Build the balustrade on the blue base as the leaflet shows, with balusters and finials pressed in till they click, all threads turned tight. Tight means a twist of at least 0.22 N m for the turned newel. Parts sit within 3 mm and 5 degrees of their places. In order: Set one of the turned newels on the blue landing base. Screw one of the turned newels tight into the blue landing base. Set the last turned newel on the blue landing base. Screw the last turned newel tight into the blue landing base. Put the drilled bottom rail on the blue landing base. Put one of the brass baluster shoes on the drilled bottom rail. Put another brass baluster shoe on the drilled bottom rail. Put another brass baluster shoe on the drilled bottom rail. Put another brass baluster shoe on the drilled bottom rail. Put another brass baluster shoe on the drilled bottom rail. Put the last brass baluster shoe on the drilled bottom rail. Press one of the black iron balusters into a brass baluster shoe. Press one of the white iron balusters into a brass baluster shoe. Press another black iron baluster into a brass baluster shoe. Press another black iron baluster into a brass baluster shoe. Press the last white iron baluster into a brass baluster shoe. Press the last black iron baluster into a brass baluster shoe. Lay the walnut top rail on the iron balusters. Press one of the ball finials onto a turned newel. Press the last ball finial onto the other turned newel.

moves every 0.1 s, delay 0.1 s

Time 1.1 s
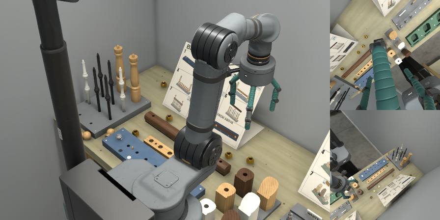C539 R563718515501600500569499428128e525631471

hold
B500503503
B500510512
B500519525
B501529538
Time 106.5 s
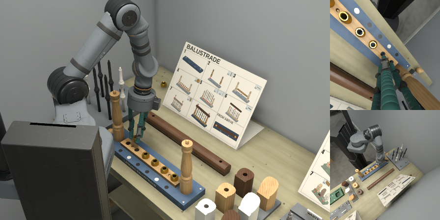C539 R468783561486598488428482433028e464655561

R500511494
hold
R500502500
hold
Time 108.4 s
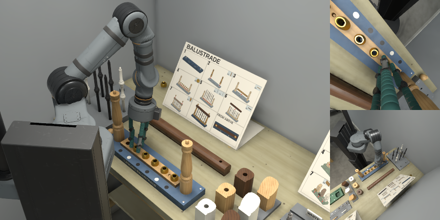C539 R469790557486598487428481433033e469660562

hold
hold
R501487502
R502476506500499500508
R504477522502498499500
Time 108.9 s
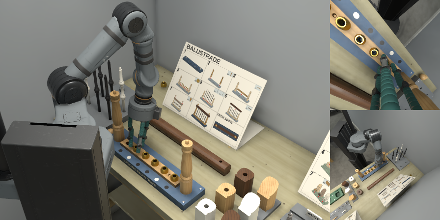C539 R469788557486598487429481433037e468658561

R505483539505496498500
R506487549506495498500
R506490551507494498500
R506492551507494497500
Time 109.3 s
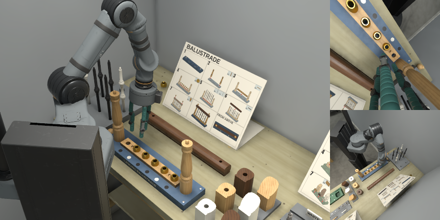C539 R471780572490599492432487428045e460653564

R507493552507494497500
R506495552507494497500
R506498553508495497500
R505500552508495496500
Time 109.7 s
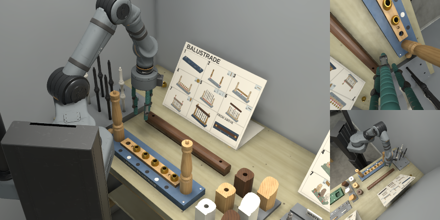C539 R474776594495600500438497421045e456654571

R505501551507494496500
R507503553507494496500
R509506552507495496500
R511508551507495496500
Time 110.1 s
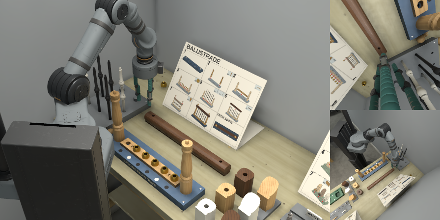C539 R477777617500600509446508416045e454659579

R512509551508494495500
R514511550508494495500
R515513549507494495500
R516515548507495495500
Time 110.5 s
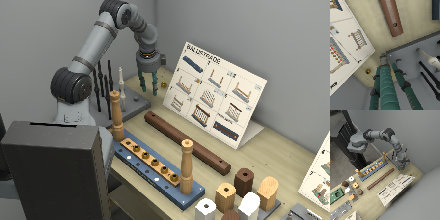C539 R482780639505598519454519413045e455669588

R517515548507495495500
R517514546507495495500
R515513543507495495500
R512513535506496496500
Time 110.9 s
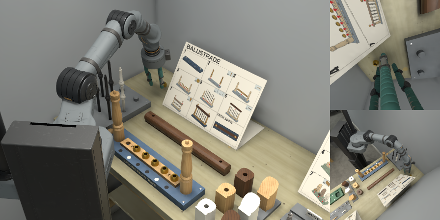C539 R489786660510596527462529412045e458684596

R510512526504497497500
R507512516
R505512509
R503508504
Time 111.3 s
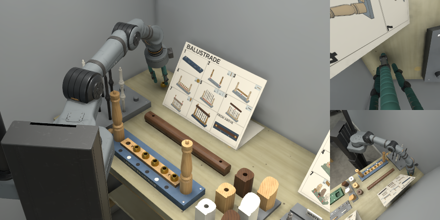C539 R492791671512594532468534412045e461697599

hold
R500500500501500500500
hold
hold
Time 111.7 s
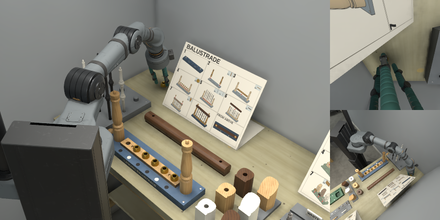C539 R493793672512594533468535412045e462699600

hold
hold
R501508503
R502515506501499500477
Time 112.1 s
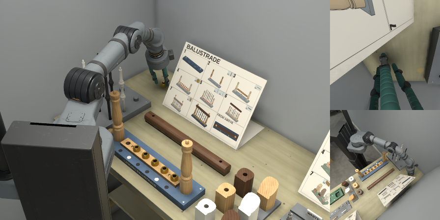C539 R493793673512594533468535412045e462699600

R503517507
R503513506
R501507503
hold
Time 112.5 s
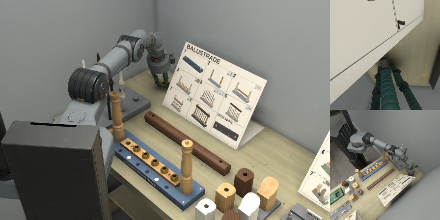C539 R494800675512593534468536412030e463709600

hold
hold
hold
hold
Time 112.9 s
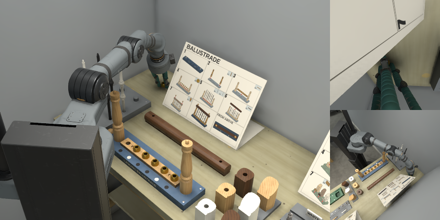C539 R494800675512593534468536412028e463710600

R500488500
R500475498499498500500
R497468485497490499500
R495470470494481498500
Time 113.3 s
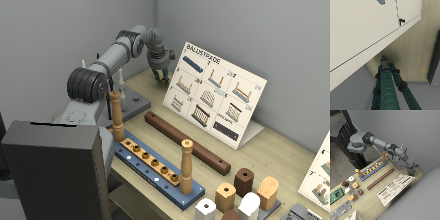C539 R494791673511594533475535410028e463698599

R493476459492474497500
R491484452490469497500
R491489450491466497500
R490491449491465498500
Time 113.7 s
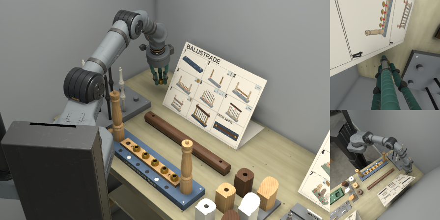C539 R491784656504596526511526404028e464682595

R488493447492465499500
R486495448493465501500
R486497449495465502500
R485498449495464504500
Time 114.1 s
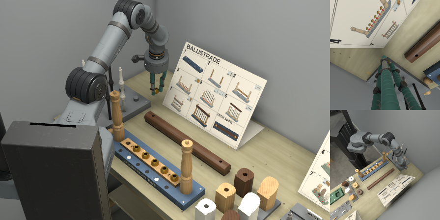C539 R485781634495598517559517421028e466668587

R484499449496465504500
R484499449496465504500
R485499449496465504500
R485499449496465504500
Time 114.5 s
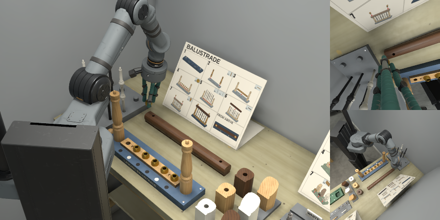C539 R478780612484599506590517460028e470660581

R485500449496465504500
R484500449496464505500
R482502450497464506500
R481505451498465507500
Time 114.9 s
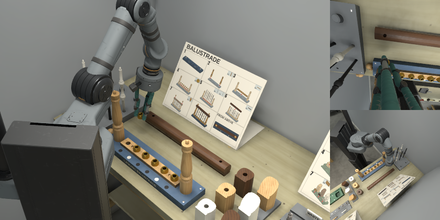C539 R470780588478597491596523516028e471655575

R480507454499467508500
R481508459499471509500
R485509469499478508500
R490510479499485505500
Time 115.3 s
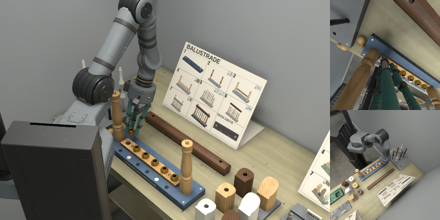C539 R462784570473594480577534554028e474657576

R494510489500492503500
R497510495500497501500
R499506498
hold
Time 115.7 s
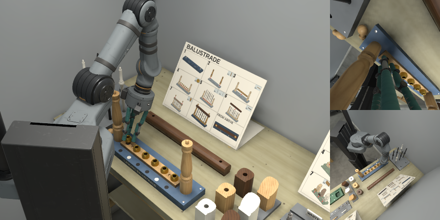C539 R460787567472593477571536560028e476660577

hold
hold
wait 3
R500503500
R500506500
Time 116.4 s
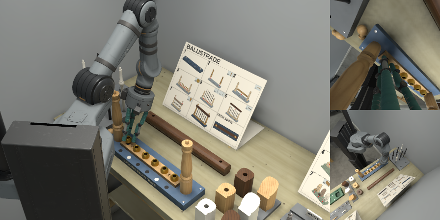C539 R460788567472593477572536560028e476661578

R500508500
R499506500
R499503500
hold
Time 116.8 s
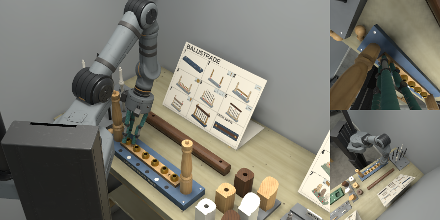C539 R460790567473593477572536560028e476663579

hold
R500500500500500500510
R500500500500500500509
hold
hold
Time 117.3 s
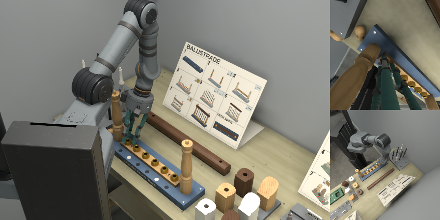C539 R460790567473593477572535560034e476663579

hold
hold
R502488503
R505475507500500500495
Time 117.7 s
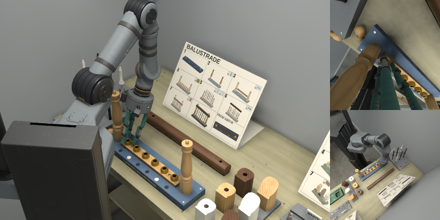C539 R460790567473593477572536560037e476663579

R510467517502499498500
R516465528503499497500
R519465534503499496500
R520466537504499496500
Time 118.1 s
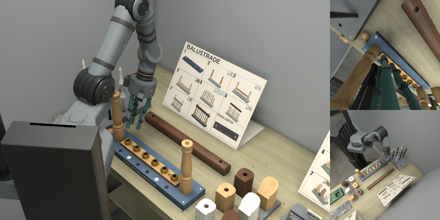C539 R467773578477595481573530562032e469650572

R519466538504499496500
R517465537504499496500e485490495
R508462535505499495500e480488494
R496460533505499494500
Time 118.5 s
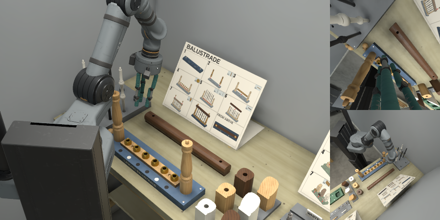C539 R474760592483597486573522564032e464646569

R482460527504499495500
R471463520504499495500
R462468516504498495500
R456472514504498495500
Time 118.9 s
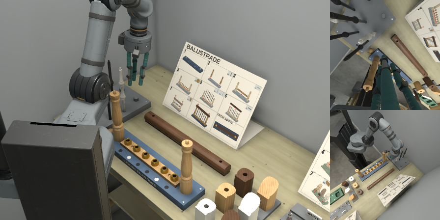C539 R465743602491599492574512566032e452640564

R454479511504499496500
R454484508504499496500
R460489506503499497500
R468495504502500497500
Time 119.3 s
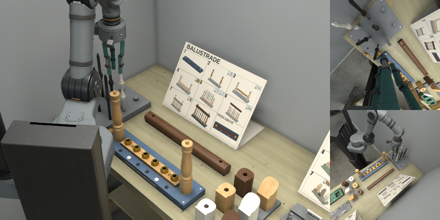C539 R445734607498600498573503569032e436635558

R482503503
R492509502
R499508501
hold
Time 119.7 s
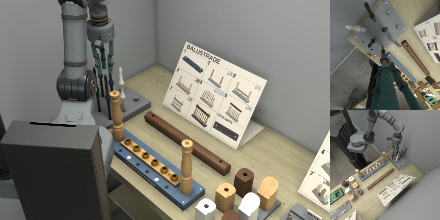C539 R438736608500600499573500568032e430635557

hold
hold
R500500500
hold
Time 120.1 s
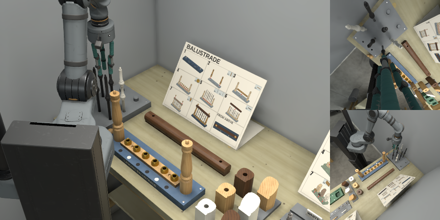C539 R438736608500600499573500568032e430635558

hold
hold
R500509500
R500518500
R499522500
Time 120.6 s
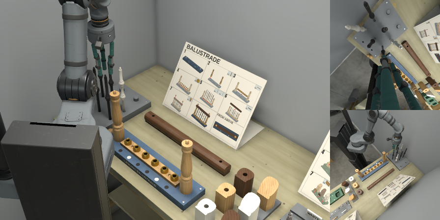C539 R438738608500600500573500568032e430635558

R500523500
R500523499501500500500
R500522499501500500468
R500517500
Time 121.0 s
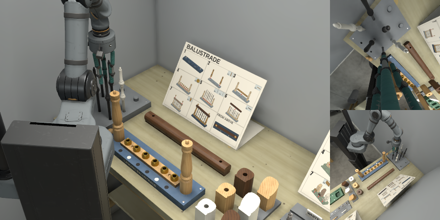C539 R438748608500600500573500568032e431637563

R500511500
R500505500
hold
hold
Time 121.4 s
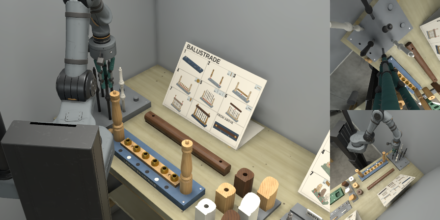C539 R438753608500600500573500568012e431639566

hold
hold
hold
R500488500
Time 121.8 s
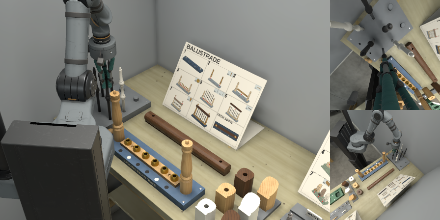C539 R438753608500600500573500568011e431639566

R500476500
R500467500
R501463498500499500500
R509461491500498500500
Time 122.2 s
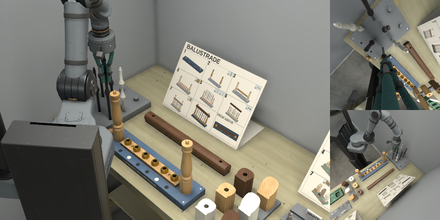C539 R438744608500600500573500568010e430636561

R518464483500497500500
R528476473500497500500
R535488467499496500500
R539494466499495500500
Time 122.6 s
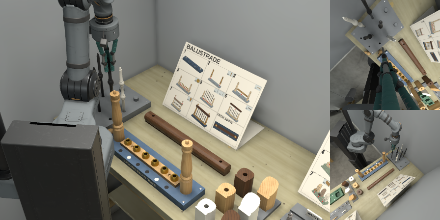C539 R445730601500600501570499571010e433632548

R540497466499495500500
R539498465499496500500e510499479
R538498465499496500500
R537499463499495499500
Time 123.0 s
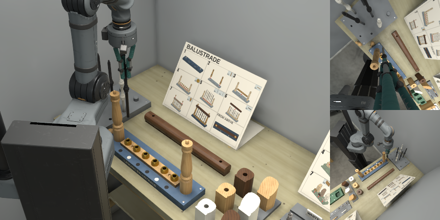C539 R462728586500600501565500576010e438631537

R535500461499495499500
R532501459500496500500
R530503457500496500500
R527504456499495500500
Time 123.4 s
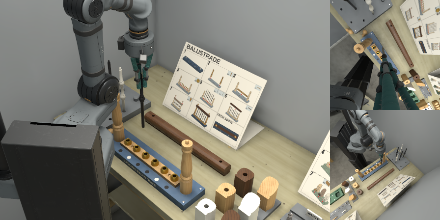C539 R476728569500600501560499580010e442631527

R525504456499495500500
R525505455499496499500
R524505454499496499500
R524505454499495500500e505501491
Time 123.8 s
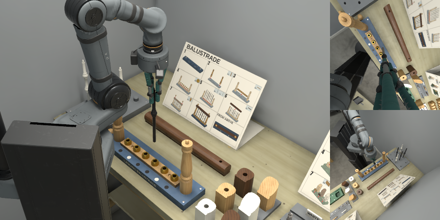C539 R488730549500600501554499584010e444632518

R524505455499495500500e508500495
R523505457499496499500e511499494
R522505460499496499500e513499492
R517505467499497500500
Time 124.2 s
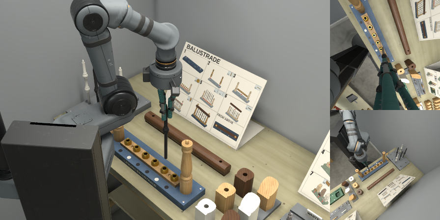C539 R498732530500600501548499588010e448632514

R512505477499498500500
R507507488499499499500
R502509496
R500506499
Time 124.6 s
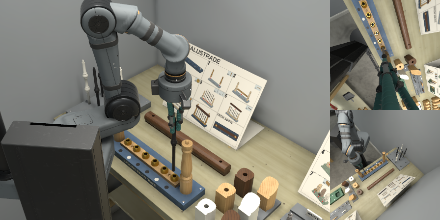C539 R503735519500600501545500589010e453632511

hold
hold
hold
hold
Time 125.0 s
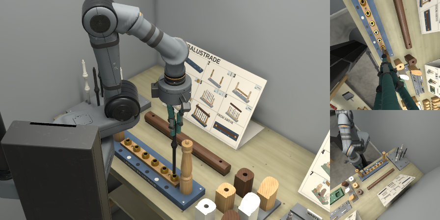C539 R503737518500600500545500589010e454631512

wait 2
R500505500
R501510500499500500500e507499508
R502512501e508498518
R501512501e508498522
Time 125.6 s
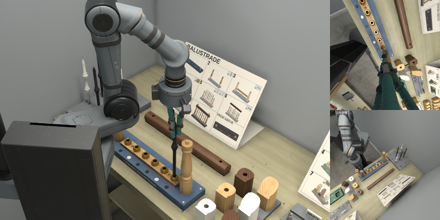C539 R504740518500600500545500589010e457631515

R499513500e509499518
R499515499e511500514
R500517499e513501511
R500516500e514502508
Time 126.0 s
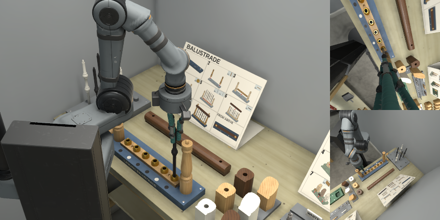C539 R503746518500600500545500589010e461631521

R500513501e511502505
R500510500e509502503
R500508500e507502502
R500508500e507502501
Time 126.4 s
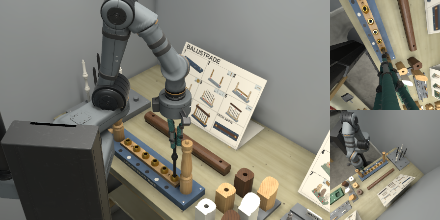C539 R503751518500600499545500589010e466632523

hold
hold
R500508500500500500500
hold
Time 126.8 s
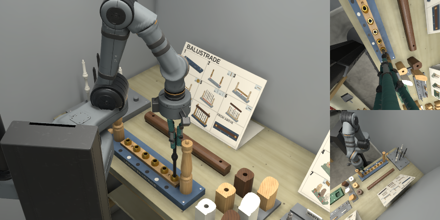C539 R503751518501600499545500589010e466632523

hold
R501503501
R500498501
hold
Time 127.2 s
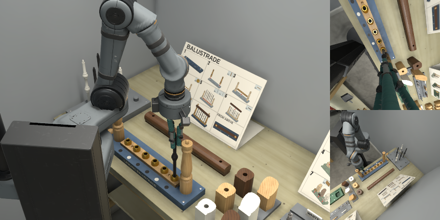C539 R503751518501600499545500589010e466632523

R500497500
hold
hold
R500498500500500500515
hold
